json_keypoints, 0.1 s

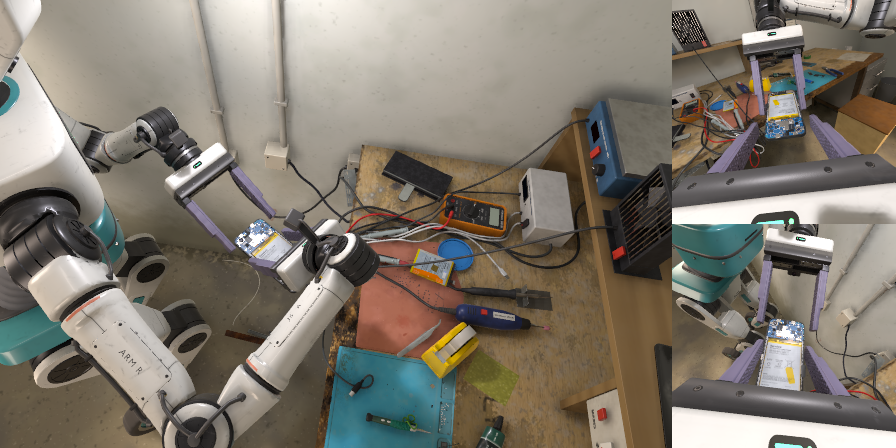R 348 -306 892, -15 67 -73, 98 22 0, 76. L 334 -245 895, 19 -89 -41, -98 -21 0, 94. Camera 154 -689 1677, 35 39 -85, 80 -60 6
{"right": {"points": [365.2, -386.0, 979.4, 300.9, -316.5, 891.5, 394.4, -295.6, 891.9]}, "left": {"points": [311.5, -137.8, 943.4, 278.7, -257.0, 894.8, 390.2, -233.0, 894.4]}}

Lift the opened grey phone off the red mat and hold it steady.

{"right": {"points": [365.1, -386.1, 979.9, 305.7, -315.5, 892.0, 389.4, -296.7, 892.3]}, "left": {"points": [314.0, -147.5, 930.3, 281.3, -266.7, 881.7, 392.7, -242.7, 881.5]}}
